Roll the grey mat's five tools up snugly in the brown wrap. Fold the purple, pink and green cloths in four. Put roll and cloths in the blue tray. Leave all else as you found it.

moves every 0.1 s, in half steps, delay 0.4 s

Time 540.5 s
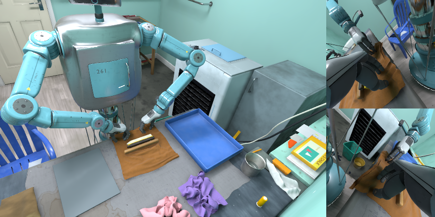C540 R459700421502600501587498549030t513525624i521569626m504570625e386615373 L495700442499600499582502557029t513475624i521431625m504431625e556611498

Lt504502501
Rt506498500
Lt505502500
R496502503 L499502506
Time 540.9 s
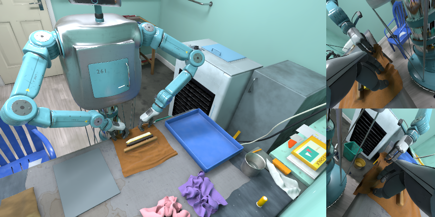C540 R457700423502600500587498549029t513525625i521569626m504570625e385616374 L492700446499600499582502557029t514475624i521431625m504431625e556612501

R496498503 L499496506
R496492503 L498492503t503502501
R497488501t501498500 L500488500t500501501
R497486498t497496500i500504500m500504500 L502486501499500502500t497504500i500495500m500495500
R493484501502500497500t496491500i500510500m500509500 L504482509498500503500t497509500i500490500m500489500
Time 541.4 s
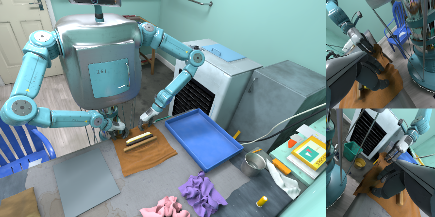C540 R457700424502600501587498549029t517525624i521569626m504570625e385616374 L492700447499600499582502557030t517476624i521431625m504431625e556612501

R484482507504500493500t497487500i500514500m500514500 L506482517494502506500t498514499i500485500m500485500
R474484513507498488500t498484500i500516500m500516500 L507486529491502511500t499515500i500485500m500485500
R471490516509498484500t499489500 L508490534491502516500e509470525
R472496517509498484500 L506492533491502516500e507472520
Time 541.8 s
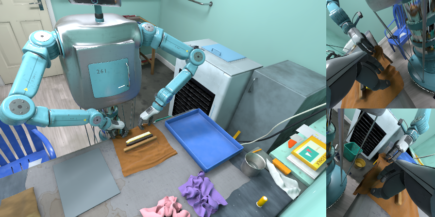C540 R456697424502600501587498549035t518521625i521571626m504572625e384615374 L492697447498600499582503557036t517479625i521428625m504428625e556611502

R479498513507498488500 L508498523491500511500e505480512
hold
R496500503
hold
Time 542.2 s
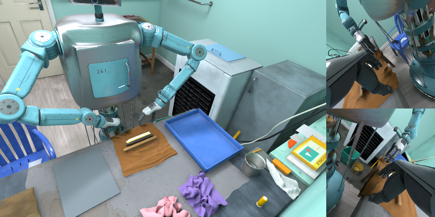C540 R451694427511599506586487549068t515506625i521588626m504589625e375616374 L494694453489599493582513556068t515495625i521412625m504412625e558606508

L500500500
hold
R500502500501502498500 L499502502499500502500
R494508499504506493500 L499506506497494505500
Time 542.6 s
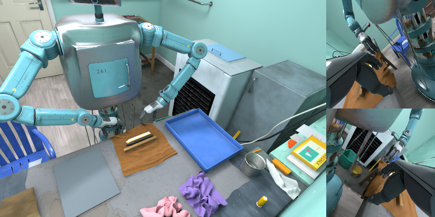C540 R449694428515598508585483549070t515504625i521589626m504589625e370617376 L494694455485598490581517555070t515496625i521411625m504411625e559603509

R488514500507510488500 L502512513492490509500
R486518501509512484500 L504518514490488513500
R487522499508510482500 L504522514489490515500
R490528497508506482500 L505526507488496514500
R493530496509502480500 L505526503488498514500
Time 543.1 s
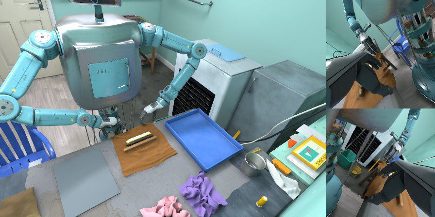C540 R449695428517598509586480548070t515504625i521589626m504589625e367618377 L494695456484598489580519556070t515496625i521411625m504411625e558605512

R497528496508500482500 L503526499488498514500
R498526499507500483500 L499524497489498512500
R503518502506500490500 L492516493492500507500
R509510505503500495500 L484510488
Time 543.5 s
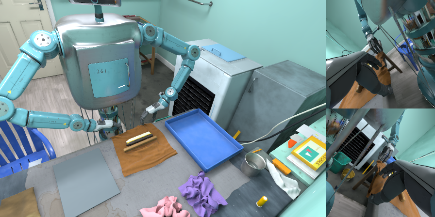C540 R447698428528595513586469541070t515504625i521589626m504589625e358624384 L494698458476596482574530560070t515496625i521411625m504411625e552615526

R517504507 L480504486e490518497
R519502511 L478502486500500500500
R520500514 L478500486
R521498512 L477498485
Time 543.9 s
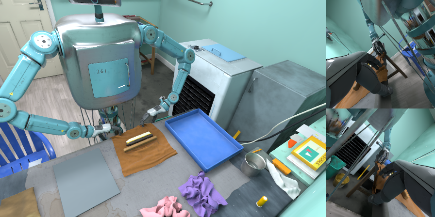C540 R447704428540590519581456538070t515504625i521589626m504589625e356629388 L494703457468591475571541558070t515496625i521411625m504411625e547622530

R519494511499500502500 L480494486
R514488508498500503500 L485488489501500498500
R511480504496500507500 L491482492502500497500
R508478502498500508500 L496480495505500496500
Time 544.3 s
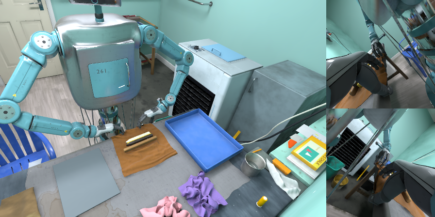C540 R450705430541589519581455538070t515504625i521589626m504589625e358631389 L490704455467591474571542557070t515496625i521411625m504411625e545625528

R503486502 L499486497
R500494500499500502500
hold
hold
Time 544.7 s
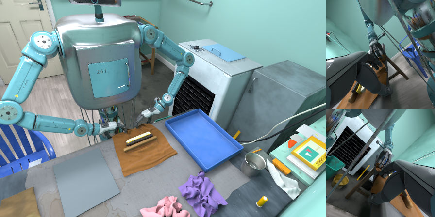C540 R454702432539590518582457539070t515504625i521589626m504589625e361632388 L486702452469591474571541557070t515496625i521411625m504411625e547625526

hold
hold
R503496499499504502500 L499496497501496498500
R506490497497506505500 L498490495502492497500
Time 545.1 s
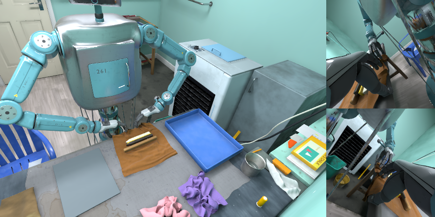C540 R454700432537591517583459539070t515504625i521589626m504589625e361631387 L486700452470592476572539558070t515496625i521411625m504411625e548623524

R509486496496508507500 L499488490503494495500
R509486496498506508500 L500490488505494496500
R512490495497504510500 L501490487506496494500
R515492494495502509500 L501492487506498494500
R517494494495500509500 L500494484506500494500
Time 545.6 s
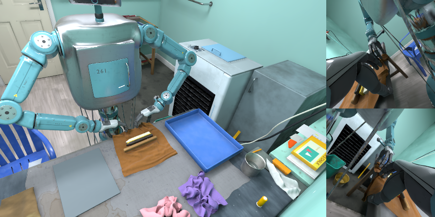C540 R455700432535592516584461537070t515504625i521589626m504589625e360631388 L486699451471593476570538560070t515496625i521411625m504411625e549622524

R516496493495498509500t498503500m500499500 L502496485505500496500
R517498491496498507500t497509500i500496500m500497500 L505498482503502495500t497498499
R517498491497500505500t496515500i500493500m500495500 L506500481503502495500t494498499
R517498491497500505500t494517500i500492500 L506500478503500495500t492497499
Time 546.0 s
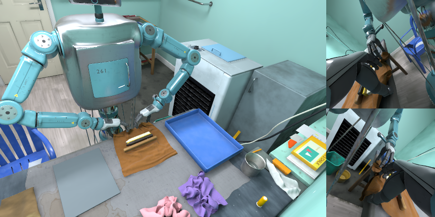C540 R457697431530595512588468535071t517504625i521589626m504589625e362631387 L486697449476595478570533564070t517496625i521411625m504411625e554616515

R515500490t494512500m500496500 L508500477501500494500t489495500
R507502495499498502500t498505499i500495499m500494499 L507498479t487494500
Rm500494499 Lt485493500
Ri500497500m500495500 L506498485t484492500
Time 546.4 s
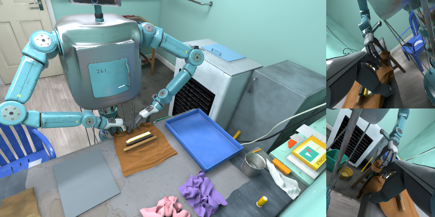C540 R459697430524597510590474536065t522506625i521585626m504587625e367630385 L486697447478596482571528565073t522499624i521411625m504411625e556612505

Rt500494500i500503500m500501500 L506498485497504498500t482490500
Rt500488500i500509500m500508500 Lt481490500
Rt500486500i500511500m500511500 L506498485t479489500
Lt478488499
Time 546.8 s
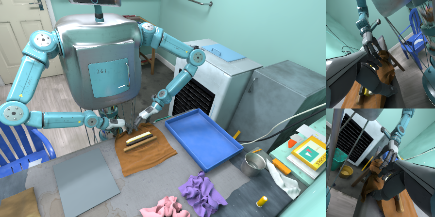C540 R461697429522597509590476537045t515519624i521578625m504580625e370629383 L486697445480597484571525566074t526501624i521411625m504411625e557609499

Lt476487499
Lt475486498
R502502497 Lt473485498
Lt473485497
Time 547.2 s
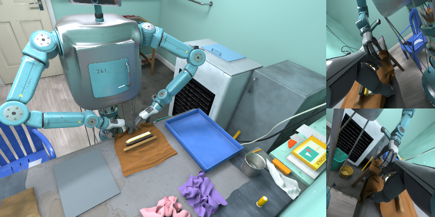C540 R461697429523597509590476537062t515509624i521586625m504586625e370629383 L486697445480597485571525566074t525500624i521411625m504411625e557609499

Lt473485497
R501500498 Lt473484497
hold
Rt500502500i500498500m500498500 L507496483t488492500i500502500m500501500
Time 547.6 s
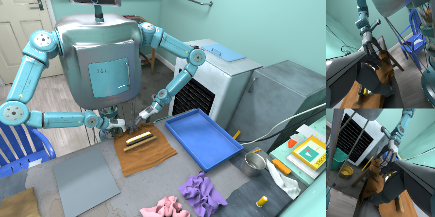C540 R461697429523597509590476537070t515504624i521589625m504589625e370629383 L486697446480597485570525567073t523499624i521411625m504411625e557609499

R497502496 L503496495t493491500i500505500m500502500
R496502495t500505500i500496500m500495500 L499496506t494487500i500507500m500504500
R495502497t500507500m500499500 L497494514t495482500i500510500m500506500
R497502498t500503500m500498500 L496496516t497486499m500506499
R496502500t500502500i500499500 L498496512t499504500i500498500m500502500
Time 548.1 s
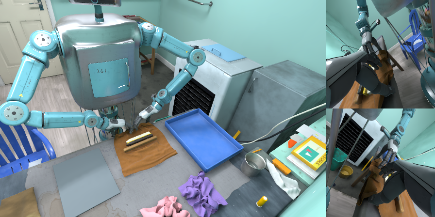C540 R461697429523597509590476537069t515504624i521589625m504589625e370629383 L486698447480597485570525567071t521497624i521411625m504411625e557609499

R496502500t500505500i500496500m500498500 L503498504t499503500i500501500
R496502500t500502500i500497500 L506500494t499505500i500499500m500502500
R497502498t500505500i500495500m500495500 L509502489t500499500i500503500m500505500
R495502497t500504500i500495500 L510504487t500496500i500502500m500502500
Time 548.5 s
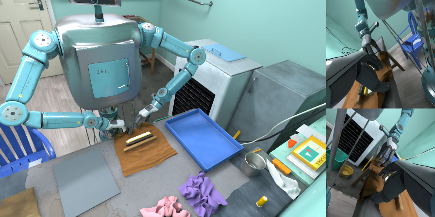C540 R461697428523597509590476537061t515510624i521585625m504586625e369629383 L486697448481597483571526565050t516483625i521420625m504416625e557608502

Rt500504500i500495500m500491500 L510506487t500498500m500501500
R496502500t500503500i500495500m500495500 L509506489
Rt500503500i500495500m500495500 L506504494t500495500i500504500m500503500
Rt500503500i500496500m500496500 Lt500498500i500502500m500502500
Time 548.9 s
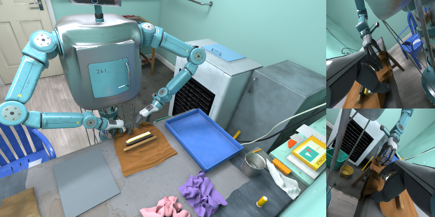C540 R460698428523597509590476537054t515513624i521581625m504583625e369629383 L487696448481597483572526564050t515486624i521421625m504420625e557608503

Rt500503500 L501500498t500498500i500502500m500501500
Rt500501500m500500501 Lt500501500m500502500
Rt500506499i500495499m500499499
Rt499500500i500499500m500499500
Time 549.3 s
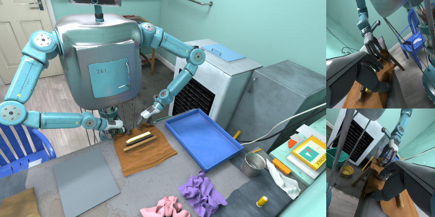C540 R459698427523597509590476537042t515518624i521575625m504576625e368629383 L489698446481597483572526564045t515483624i521423625m504421625e557610504

Rt500505500i500497500m500497500
R499498502t500499501i500502501m500500501
hold
Ri500502500m500501500
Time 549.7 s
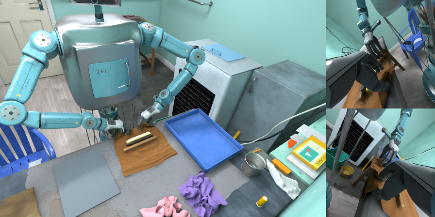C540 R459698427523597509590476537036t516521624i521571625m504573625e368629383 L489698446481597483572526565042t515481624i521425625m504424625e557610504

hold
hold
R500502500497500510500t500501500i500499500m500499500 L493502496508500493500t500498500i500502500e503470437
R502506501493500517500t500503500i500497500m500497500 L493506496516500484500t500493499i500504499m500502500e500446385
R503506499492500518500t500504500i500498500m500499500 L502510497517500478500t500499500i500501500m500501500
